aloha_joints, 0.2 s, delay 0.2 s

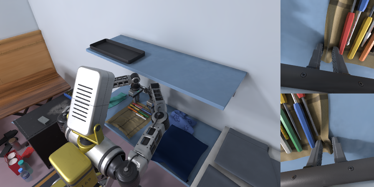R joints 96 -6 -100 41 -78 88 -43, 555 20 15, -1 0 -100, 100 -1 -1, 23. L joints 90 29 -85 66 88 -94 -54, 562 192 15, 0 0 -100, -100 1 0, 23. Torso joints 188. Base. Camera -152 -477 873, 59 51 -63, 64 -76 -3
[1.563, 0.506, -1.477, 1.153, 1.530, -1.647, -0.935, 0.21, 1.680, -0.101, -1.744, 0.716, -1.359, 1.540, -0.755, 0.21, 0.188, 0.000, 0.000, 0.000]

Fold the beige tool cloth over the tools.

[1.563, 0.505, -1.477, 1.152, 1.530, -1.647, -0.936, 0.00, 1.680, -0.101, -1.744, 0.716, -1.359, 1.540, -0.755, 0.06, 0.188, 0.000, 0.000, 0.000]
